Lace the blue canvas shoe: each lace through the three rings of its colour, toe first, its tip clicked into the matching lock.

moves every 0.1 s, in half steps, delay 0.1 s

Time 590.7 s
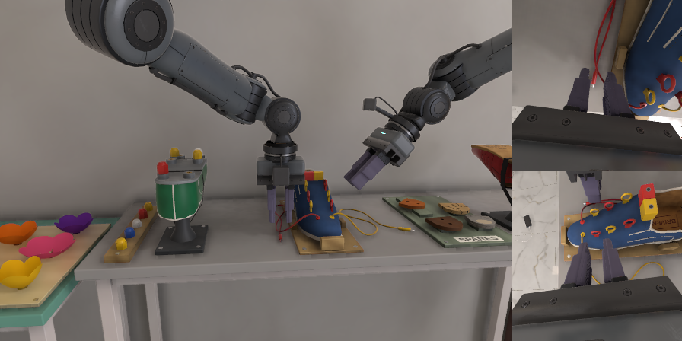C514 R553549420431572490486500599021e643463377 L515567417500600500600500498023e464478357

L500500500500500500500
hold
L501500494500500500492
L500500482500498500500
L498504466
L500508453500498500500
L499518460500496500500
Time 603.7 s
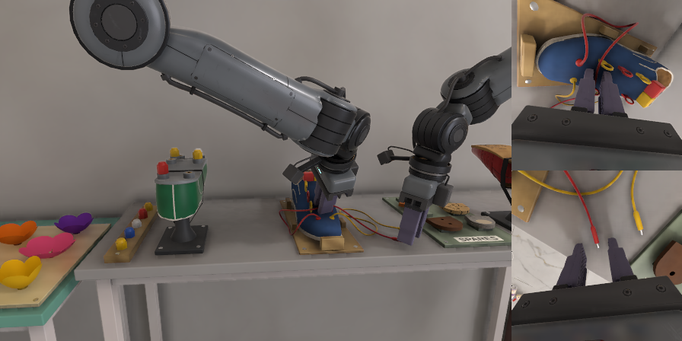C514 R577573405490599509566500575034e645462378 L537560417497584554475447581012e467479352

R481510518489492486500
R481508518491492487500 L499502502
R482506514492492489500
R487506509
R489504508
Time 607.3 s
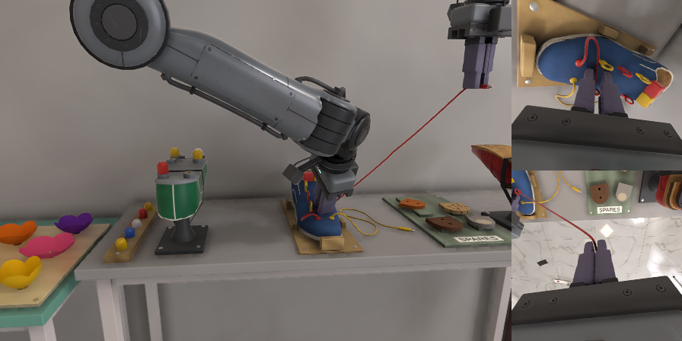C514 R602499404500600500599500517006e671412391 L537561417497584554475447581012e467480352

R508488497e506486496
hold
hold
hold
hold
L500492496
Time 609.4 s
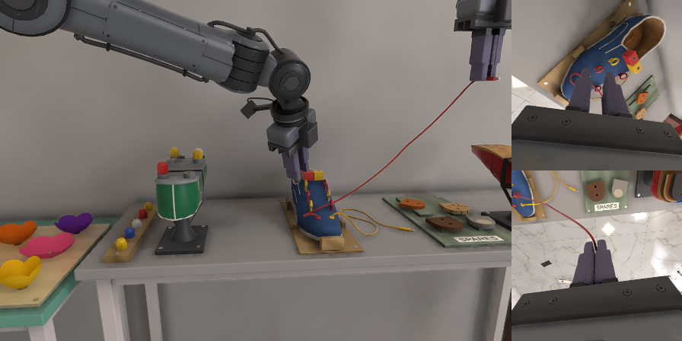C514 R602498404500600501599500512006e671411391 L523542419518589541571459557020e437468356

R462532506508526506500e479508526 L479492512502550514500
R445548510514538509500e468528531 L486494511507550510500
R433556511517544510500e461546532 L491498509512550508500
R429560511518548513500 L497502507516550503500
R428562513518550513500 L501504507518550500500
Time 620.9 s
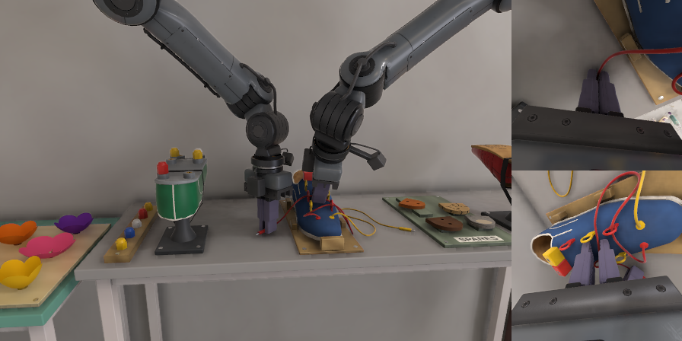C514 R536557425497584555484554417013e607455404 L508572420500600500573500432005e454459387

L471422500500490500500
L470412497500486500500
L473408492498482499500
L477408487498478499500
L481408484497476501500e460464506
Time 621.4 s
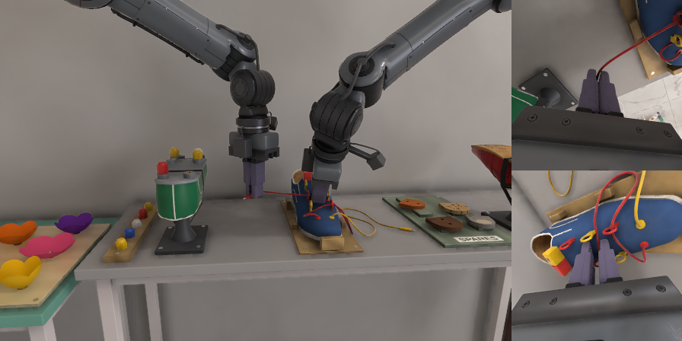C514 R536557425497584555484554417013e607455404 L501549419500600500581500442005e438452385

L482408483499474502500e463446522
L478412481499470502500e462432529
L474418479497466501500e463426527
L474430479498466499500e466426522
L474440481498466499500e467432513
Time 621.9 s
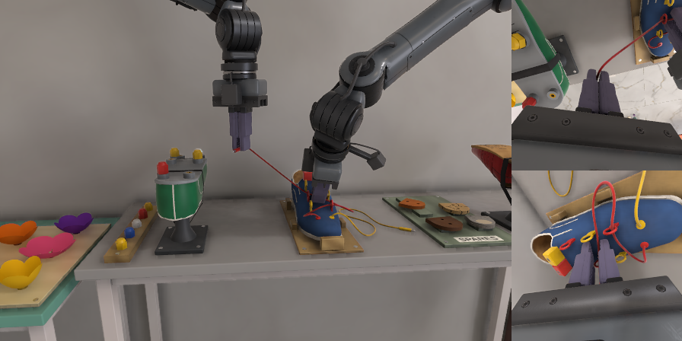C514 R536557425497584555484554417013e607455404 L494524414500600501594500467005e427434391

L473446483498466499500e472440507
L474450484497466501500e473442505
L482464487497474501500e481458502
L488476492498484499500e487472499
L495488496500492500500e494486499
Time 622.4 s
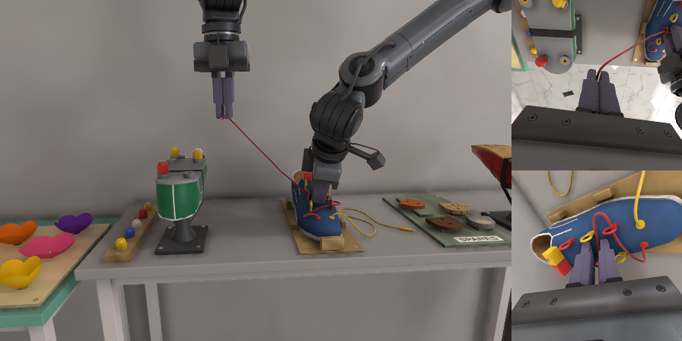C514 R536557425497584555484554417013e607455404 L488512410500600500600500495005e421420392

L498498499e499494502
Le502502501
hold
hold
hold
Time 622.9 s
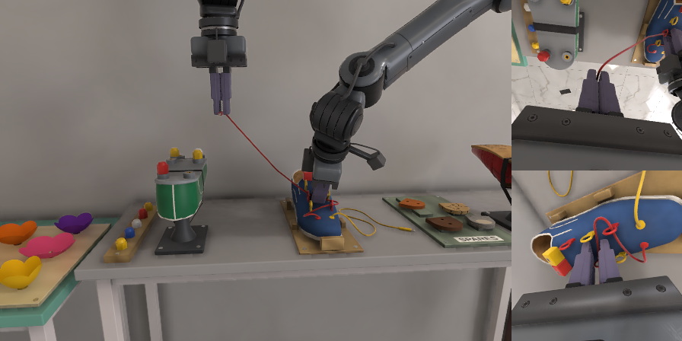C514 R536557425497584555484554417013e607455404 L488511409500600500600500497005e421420392

hold
R501490494
R500478487
R502464477e517496501
R503454470498496499507e523496502
R509460480499482493500
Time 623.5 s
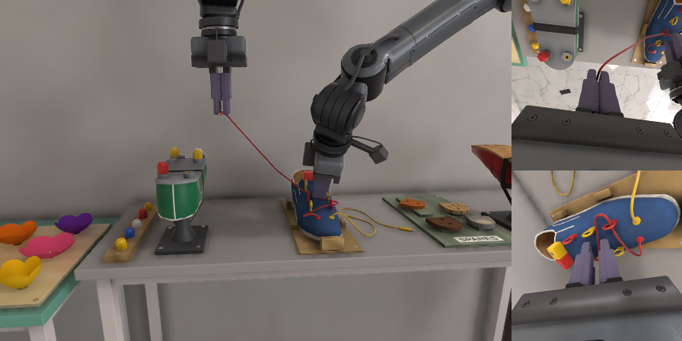C514 R537551421497584554485553417013e611454404 L488511409500600500600500497005e421420392

R517470492500466487500
R521480503500454485500
R521488507499450484500
R523490508500450482500
R523490508500450482500
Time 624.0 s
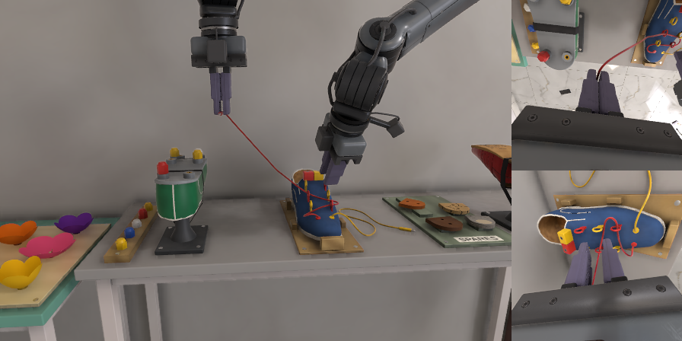C514 R542545420488585551523552418020e614440414 L488511409500600500600500497005e421420392

R524490509500450482500e506442529
R524490509500450482500e523456517
R524492505499450484500e533468509 L506504501503494499500e501496503
R524492505499450484500e538472504 L513510501504486497500e503494508
R523490507500450482500e537476502 L522518506509476495500e507500508
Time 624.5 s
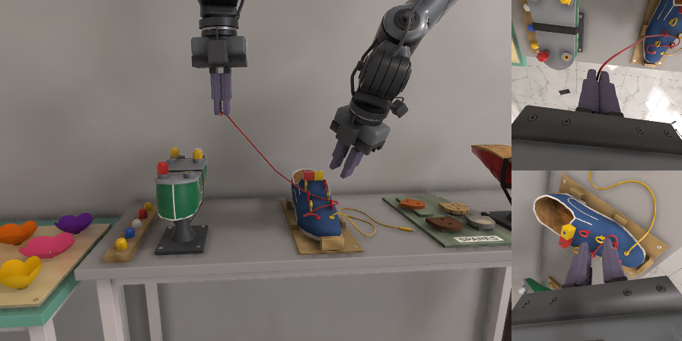C514 R548542422479588542567544440020e620429419 L488511409500600501600500501005e421419393

R522490510501450483500e538480498 L532524508514466493500e509514504
R518492508504448486500e540486494 L539530507516460490500
R514496509509448491500e539492492 L542534509518456491500
R507498512513450495500e538498489 L541534510518454491500e520550494
R502498514516450499500e538504485 L541532510518454489500
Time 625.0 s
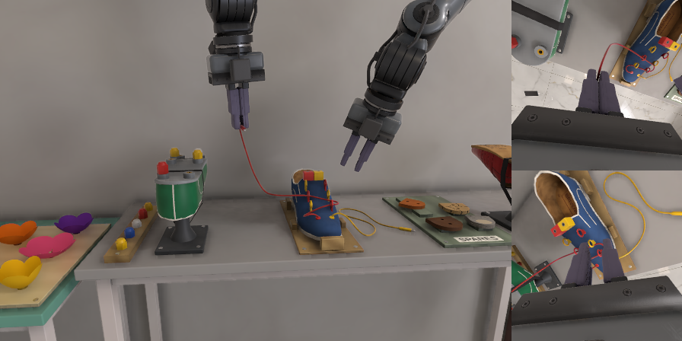C514 R553540424472589535592536482020e630425417 L498519412505599516593490535005e426428393

R499500513519450502500e537508482 L541532510520454490500
R497502512521450503500e536512479 L541532510519454491500
R498502510519450502500e534514478 L540534510518454491500
R497500512519448502500e532514478 L540532510518454491500
R497500512521448503500e530512479 L541530512519454493500
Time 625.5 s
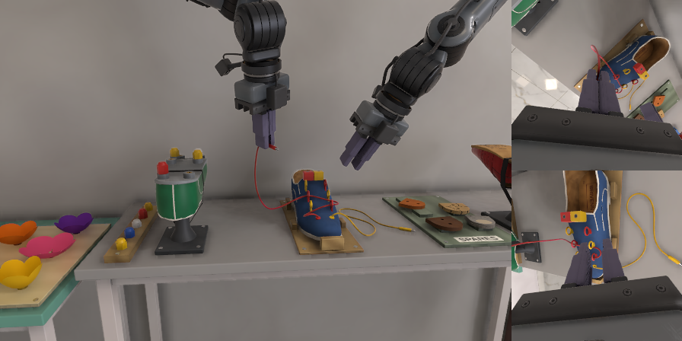C514 R553540428454583532588535533020e640428412 L509529415503594535567473569005e435442392

R498502510521450503500e525512481 L542530513520454496500
R498502510519450502500e522512482 L542530515521454499500
R498502508519450502500e519512482 L541530517521454499500
R500502509518450504500e513510486 L542528519520454500500
R498502508518450504500e506508492 L544526520520454505500
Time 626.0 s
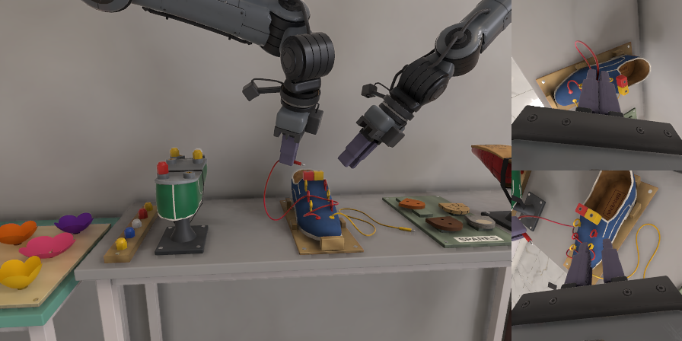C514 R552541430439577521559527576020e645431407 L521537419486586550530456585005e455460386

R498500508519450502500e498504499 L544524520519454507500
R501502507519450502500e494502504 L540524519517456506500
R499502511521450503500 L531522519515464505500
R500502509519452502500e481496513 L522518519512474503500
R499502506516454503500e480500510 L508518521508484502500
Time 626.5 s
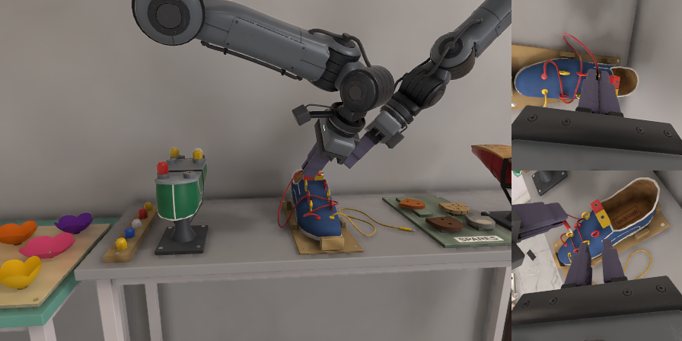C514 R552541433431573503516511598020e642432409 L532544424461576552499443582005e478468382

R500502504516458503500 L495518520
R498502504513468501500 L492516518
R500500504506482501500 L491514514
R502500501502492501500 L497508507
hold
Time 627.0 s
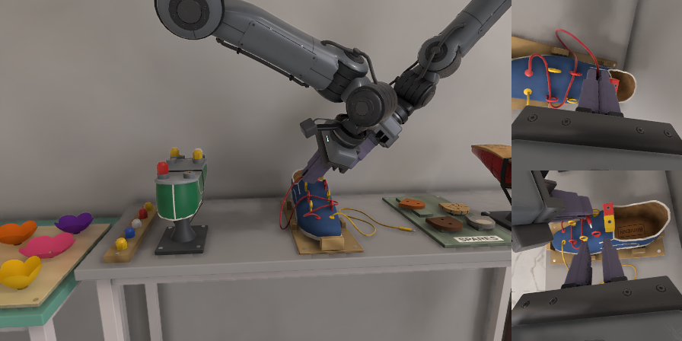C514 R552541434431572490486500599020e638431412 L531548429458574552495441581005e481466385

hold
hold
L503504504
L506508507500502496500
L510508507499502493500
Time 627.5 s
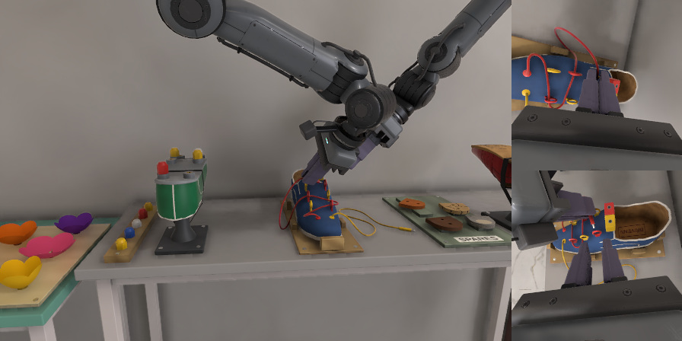C514 R552541434431572490486501599020e638431412 L531549430460575552495441581005e481465386

L511506505500500491500
L515506505501498489500
R499502502501498498493 L515506505501498489500
R496510500 L512508503501500487500
R489522499502496496500 L510506502502502486500
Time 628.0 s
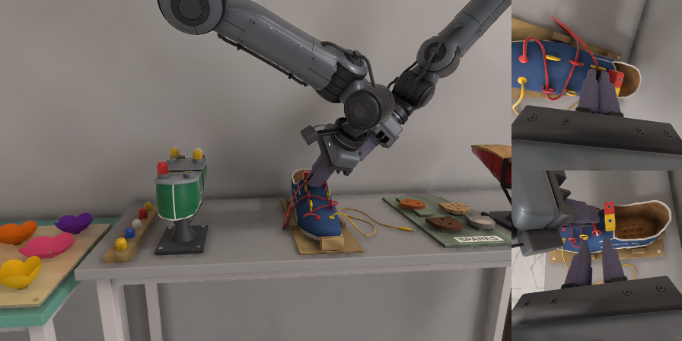C514 R552542434432572490485500599020e637431412 L535551431467579552489442580005e481463389

R484536497501492494500 L505504503503504484500
R480542500501490494500 L505504503502506481500
R482534500502492496500 L505504503503506479500
R487522499502496496500 L505506503503506479500
R490516498 L505504503503506484500
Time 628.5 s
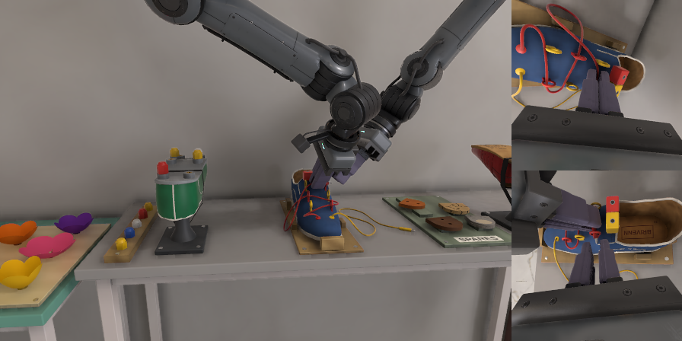C514 R547551434436575486478500598013e627436413 L537552432484581556482442579005e473458394

R489514499 L504502502501504487500
R492512498 L502502501502502492500
R493510497
hold
L500500500
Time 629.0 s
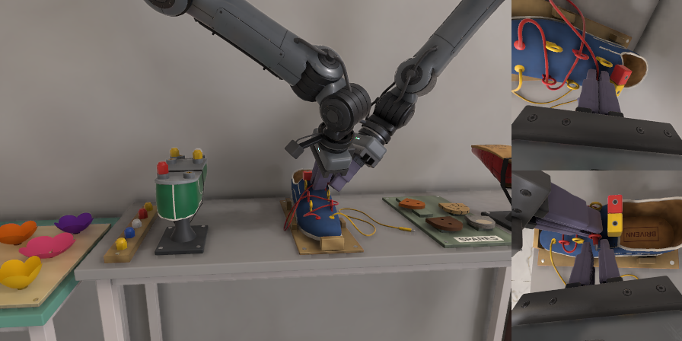C514 R545554433436576486478500598013e624439413 L537553432490581557480442579005e471455396

R501500503
R499500502500500500487
hold
R500500500
hold
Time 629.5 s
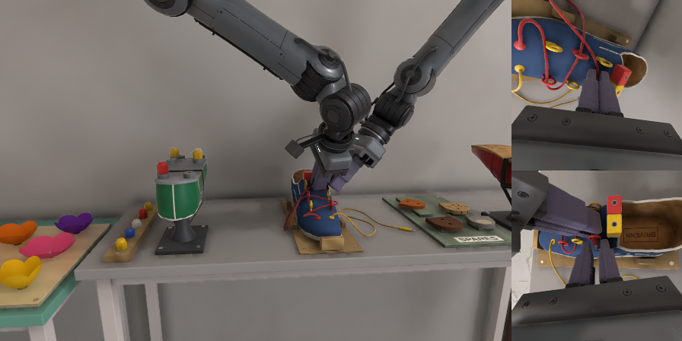C514 R545554433436576486478500598009e624439413 L537553432490581557480442579005e471455396

hold
hold
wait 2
L500500500498500499510
L500500500498500499507
hold
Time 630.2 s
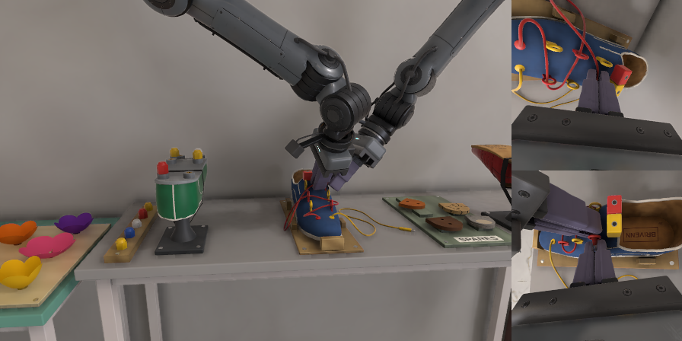C514 R545554433436576486478500598006e624439413 L537553432490582557480443579005e471455396

hold
hold
hold
R504500502 L500500500501502498500
R510500502499500502500 L498502499502504496500
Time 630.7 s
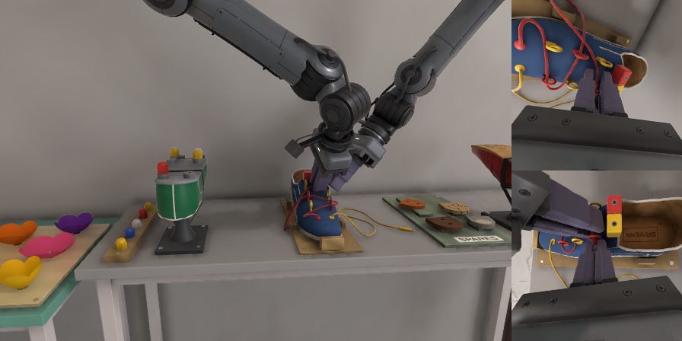C514 R545554433436576486478500598006e624439413 L537553432491582557480442579012e471455397

R516500503 L497502501503504495500
R518500504499500502500 L498502499502504492500
R526498506502500496500 L497500501501504494500
R534492507505500485500e522480504 L498500499
R539484507504502478500e528470506
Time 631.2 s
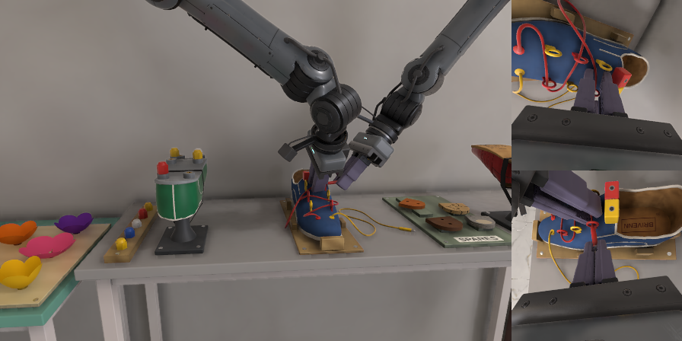C514 R552554435439578487478499598006e628437413 L536553432497581558480442579012e469452399

R542478504504504478500
R544472501503508479500
R550464497502514481500
R551456495502518486500
R546452495501516489500e559466483
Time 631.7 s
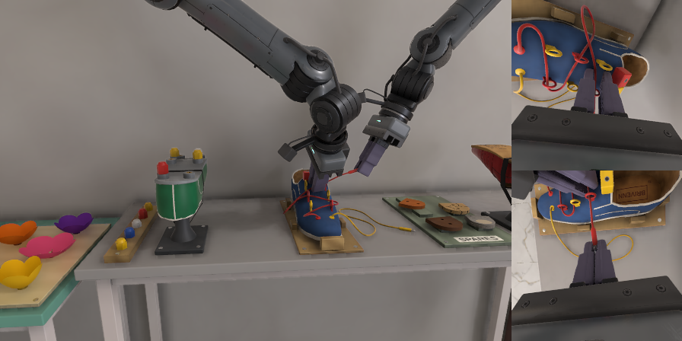C514 R565545435454589495489500599006e640425413 L536553432497581558480442579012e469452399

R539448496500510496500e560472475
R534444498499506502500
R532442502499502506500
R528442502499500511500
R522452501500500509500
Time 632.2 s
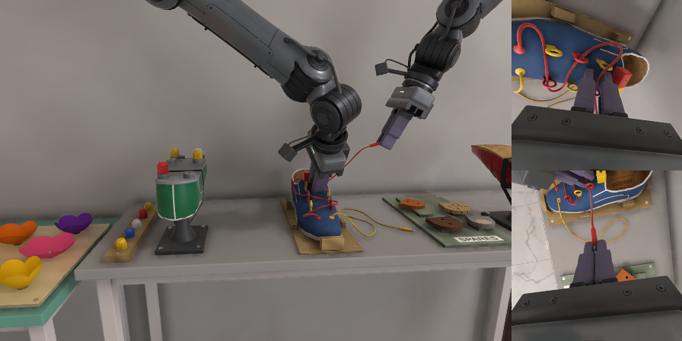C514 R575529434452588498495500600006e655416406 L536553432497581558480442579012e469452399

R515466500499500506500
R508480502
hold
hold
hold
R500500500 L501492494
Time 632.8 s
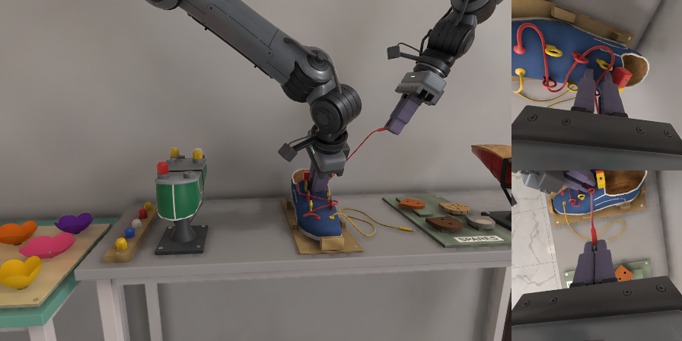C514 R577524434449586497495500600006e659414404 L536553432497581558480442579012e469452399

L500480487
L500466476
L503456470499502497505
L502456481496508485500
L499462497492512470500
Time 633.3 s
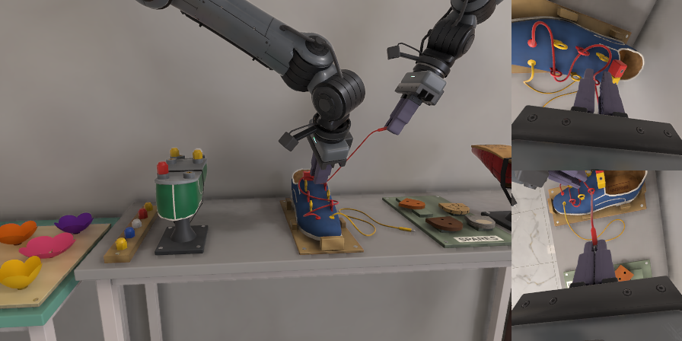C514 R577524434449586497495500600006e659413404 L537545426500582557480444580012e461450399

L498468510487516461500
R497500501499500502500 L500474513485520456500
R489504499500500504500 L500474515484522453500
R476508500499500511500 L499472517484522453500e424472478
R457512502498500519500 L499470517484522453500e431486468
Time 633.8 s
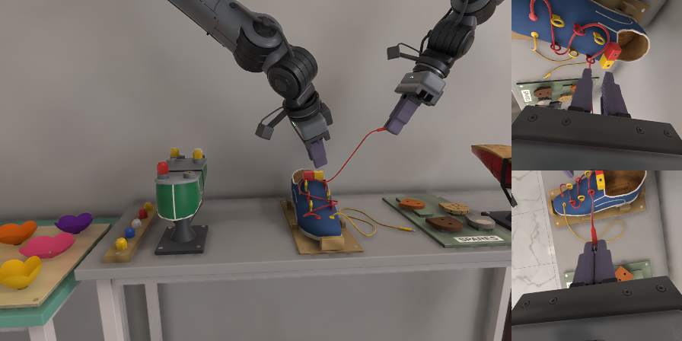C514 R575524435447585497495500600006e658415404 L537536429541580543476464590017e442435401

R441518503497500525500 L499470517484520453500e446488473
R434520505500500529500 L496468518486520454500e462492478
R432520504499500530500 L494468517486522454500e475498482
R432520504499500530500 L495468515484520453500e487508485
R433520506499502530500 L495466515486520454500e498516490
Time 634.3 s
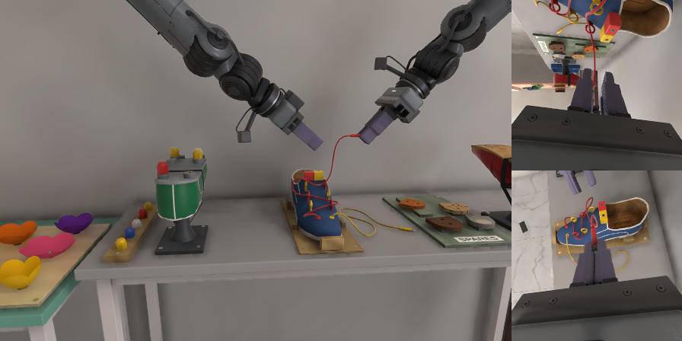C514 R558530436427569495494500600006e650428405 L536528434578558521483487598017e433433396

R434518505499502530500 L497472512486518458500
R439516503498500528500 L504484511488516464500
R455514501499500522500 L513506506493510477500
R472508503500500513500 L521524503
R488504501 L518526500
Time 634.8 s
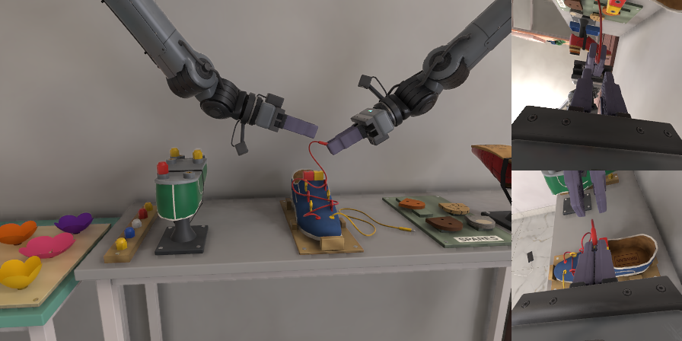C514 R542534437413549495494500600006e641441404 L537525437594533505495500600017e438442394

L509524500
L502520501500500500500
L502516501500500500483
hold
hold
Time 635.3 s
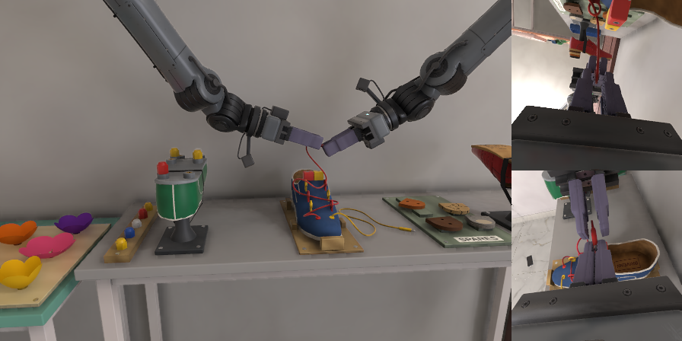C514 R542534437412548495494500600006e640442404 L539530437594533505495500600017e442445394

hold
hold
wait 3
R500500500500500500510
hold
hold
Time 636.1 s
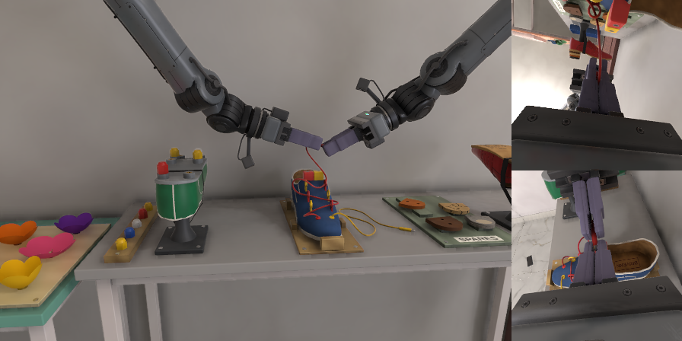C514 R542534437412548495494500600006e640442404 L539530437594533505495500600006e442445394

hold
hold
hold
R504496500
R515490500
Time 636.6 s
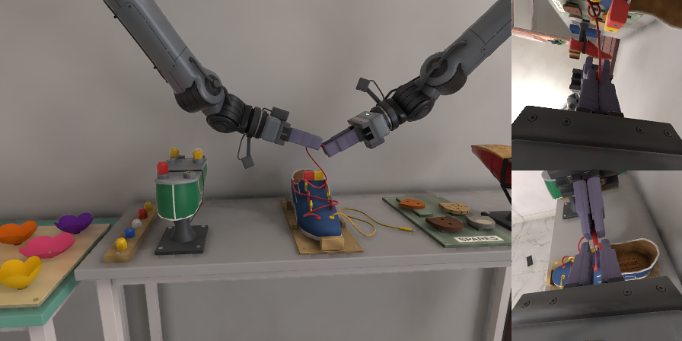C514 R542534437412548495494500600016e641441404 L539530437594533505494500600006e442445394

R526494501498506499514
R535506496498514495500
R537528491500524491500 L500502500497498501500
R533552487500534487500 L500502500494494504500
R523556484500534487500 L497502501489484510500
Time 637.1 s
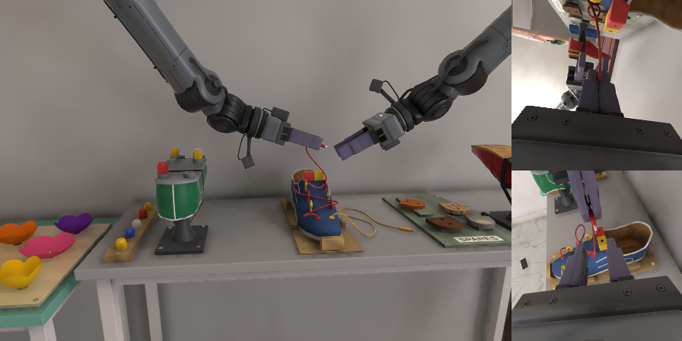C514 R551539435416554510512500599030e648443398 L539530437594534506492502600006e441445394

R514540489500524491500 L496504505482474516500
R509522495500512496500 L497504507475468519500
R506508501499504497500 L498504508474464523500e479480501
L497506507473462525500e487480505
L493506506471462524500e491484505
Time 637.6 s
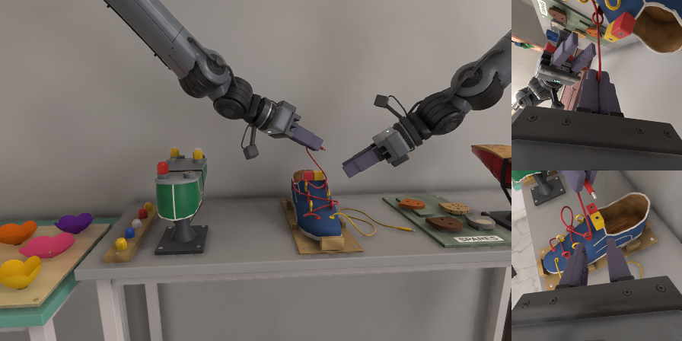C514 R553545434421558519524500597030e649446394 L538532438580555524460519590006e435441393

L493506506471462524500
L494506504471462524500
L496504505472462522500
L495506502471462524500
L493506501471462524500
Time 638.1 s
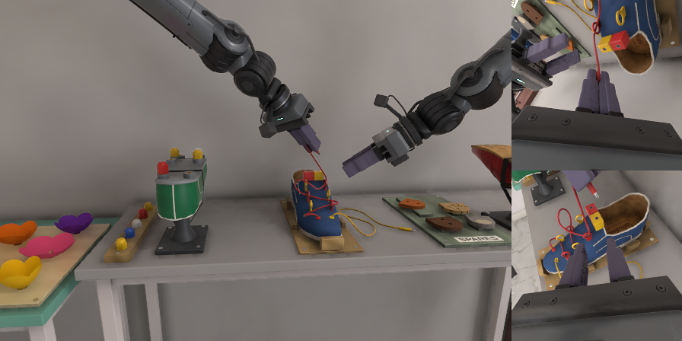C514 R553545434421558519524500597030e649446394 L536533439555578530426528561006e437439396

L493504501471464524500e539492529
L494504499469462523500
R500500500 L494502499469462523500
L493504497470462526500
L493504497470462526500e572500531
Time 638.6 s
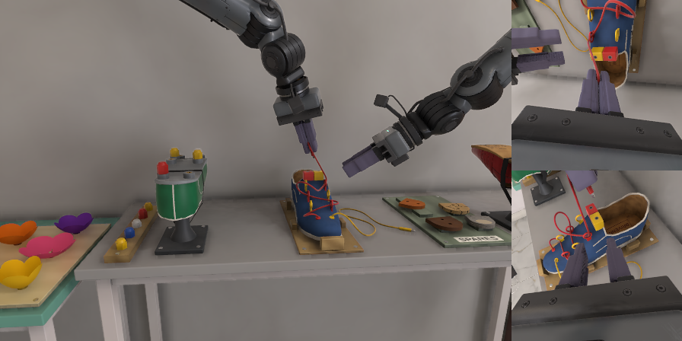C514 R553545434421558519524500597030e649446394 L534534439525595520405520523006e451438403

L493502497471462524500e575498528
L493500497471462524500
L495504496475468521500
L497508496482476516500
L498514499489484510500
